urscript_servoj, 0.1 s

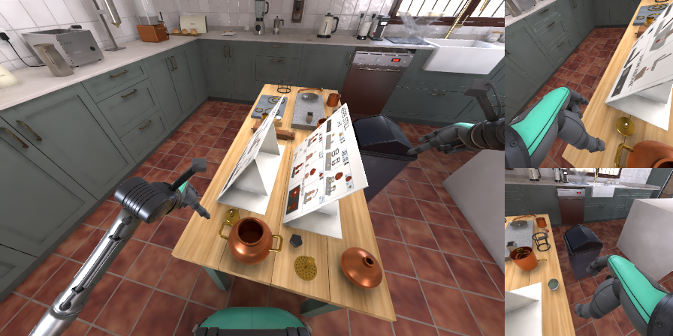R joints 5 68 16 104 49 -66 75, 541 -499 978, 42 30 -86, 58 -82 0, 68, tips 15 6 124, 23 88 125, 6 89 125, -10 40 66, -21 39 60. L joints 8 30 -19 139 10 -97 74, 412 151 870, 9 -36 -93, -84 -53 12, 55, tips 15 2 125, 15 -93 127, 6 -44 74, -10 -40 66, -22 -39 59. Torso joints 238. Base. Head 0 38. Camera 143 0 1291, 70 0 -71, 0 -100 0
servoj([0.0871, 1.1862, 0.2717, 1.8199, 0.8495, -1.1492, 1.3048]) # right
rq_move(76) # right
set_thumb([0.015, 0.006, 0.124]) # right
set_index([0.023, 0.088, 0.125]) # right
set_middle([0.006, 0.089, 0.125]) # right
set_ring([-0.010, 0.040, 0.066]) # right
set_little([-0.021, 0.039, 0.060]) # right
servoj([0.1366, 0.5288, -0.3379, 2.4326, 0.1720, -1.6844, 1.2985]) # left
rq_move(109) # left
set_thumb([0.015, 0.002, 0.125]) # left
set_index([0.015, -0.093, 0.127]) # left
set_middle([0.006, -0.044, 0.074]) # left
set_ring([-0.010, -0.040, 0.066]) # left
set_little([-0.022, -0.039, 0.059]) # left
set_torso([0.238])
set_base([0.000, 0.000, 0.0000])
set_head([-0.0012, 0.6634])

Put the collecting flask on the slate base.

servoj([0.3608, 1.1390, -0.0569, 1.7038, 0.7550, -1.0965, 1.3524]) # right
rq_move(75) # right
set_thumb([0.015, 0.005, 0.124]) # right
set_middle([0.006, 0.088, 0.125]) # right
set_ring([-0.010, 0.041, 0.066]) # right
servoj([0.0813, 0.5684, -0.2770, 2.3905, 0.3231, -1.5267, 1.1833]) # left
rq_move(117) # left
set_thumb([0.015, 0.000, 0.124]) # left
set_index([0.015, -0.090, 0.125]) # left
set_ring([-0.010, -0.040, 0.067]) # left
set_little([-0.021, -0.039, 0.060]) # left
